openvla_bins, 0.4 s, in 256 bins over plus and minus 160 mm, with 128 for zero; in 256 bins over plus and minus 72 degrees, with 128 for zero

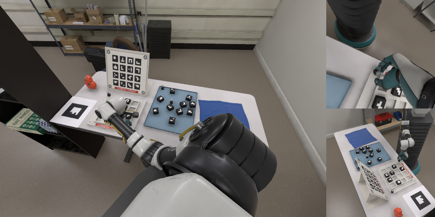R -207 118 773, 18 21 96, -35 93 -14, 25, tips 15 26 125, 24 66 125, 6 67 125, -10 40 66, -21 39 60. Base. Head -50 51. Camera 732, 0 -62 -78

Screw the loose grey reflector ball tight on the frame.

129 128 128 128 78 66 66 128 128 128 128 128 128 128 128 128 128 128 128 128 128 128 128 128 128 128 128
